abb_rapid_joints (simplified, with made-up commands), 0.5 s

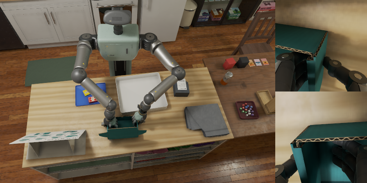R joints 103 8 -124 74 -65 18 65, 609 -85 23, 2 -6 -100, -3 100 -6, 40, tips 0 -30 145, 23 27 147, 0 28 147, -23 28 146. L joints 90 36 -99 95 -63 -4 60, 602 128 33, 20 -22 -95, -2 97 -23, 3, tips 0 10 143, 23 -10 146, 0 -11 146, -23 -11 146. Torso joints 686. Base. Camera 1189 32 1584, -49 7 -87, 6 100 4
T_ROB_R: MoveAbsJ [102.9,7.8,-124.2,74.1,-64.7,18.2,64.8], v10, fine, tool0;
T_ROB_R: g_MoveTo 40.2;
T_ROB_R: Set_thumb [0.0,-29.9,144.6];
T_ROB_R: Set_index [23.0,27.4,146.5];
T_ROB_R: Set_middle [0.0,28.0,146.6];
T_ROB_R: Set_ring [-23.0,28.1,146.5];
T_ROB_L: MoveAbsJ [90.2,36.4,-99.4,94.6,-63.4,-3.8,59.7], v10, fine, tool0;
T_ROB_L: g_MoveTo 3.4;
T_ROB_L: Set_thumb [0.0,10.2,142.5];
T_ROB_L: Set_index [23.0,-10.4,145.8];
T_ROB_L: Set_middle [0.0,-10.9,145.9];
T_ROB_L: Set_ring [-23.0,-11.4,146.3];
Set_torso [686.5];
Set_base [0.0,0.0,0.0];

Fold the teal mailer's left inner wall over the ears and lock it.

T_ROB_R: MoveAbsJ [102.1,7.1,-124.8,73.7,-64.4,16.9,65.2], v20, fine, tool0;
T_ROB_R: g_MoveTo 40.1;
T_ROB_R: Set_thumb [0.0,-30.2,144.5];
T_ROB_R: Set_index [23.0,36.7,149.9];
T_ROB_R: Set_middle [0.0,27.4,146.7];
T_ROB_R: Set_ring [-23.0,28.4,146.6];
T_ROB_L: MoveAbsJ [95.8,20.0,-108.7,86.6,-74.4,-6.1,67.0], v150, fine, tool0;
T_ROB_L: g_MoveTo 0.5;
T_ROB_L: Set_thumb [0.0,-8.9,133.4];
T_ROB_L: Set_index [23.0,-0.3,141.2];
T_ROB_L: Set_middle [0.0,1.0,140.5];
T_ROB_L: Set_ring [-23.0,2.1,140.0];
Set_torso [685.1];
Set_base [0.0,-0.1,0.0];
